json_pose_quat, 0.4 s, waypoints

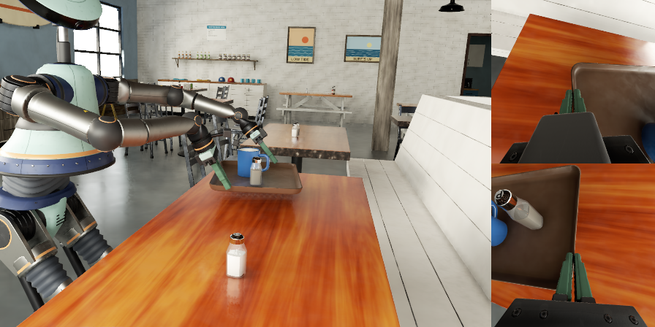R 573 18 85, 44 27 -86, 14 -96 -23, 4. L 668 444 89, 66 -8 -75, 15 -96 23, 3. Camera 882 -1326 439, -18 96 -20, 98 19 3
{"right": {"position": [0.573, 0.018, 0.085], "rotation": [0.131, -0.963, -0.040, -0.233], "gripper": 0.004}, "left": {"position": [0.668, 0.444, 0.089], "rotation": [0.085, 0.928, 0.111, 0.347], "gripper": 0.003}}

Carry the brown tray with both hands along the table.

{"right": {"position": [0.570, 0.036, 0.049], "rotation": [0.133, -0.962, -0.044, -0.235], "gripper": 0.000}, "left": {"position": [0.666, 0.460, 0.054], "rotation": [0.084, 0.926, 0.111, 0.350], "gripper": 0.000}}
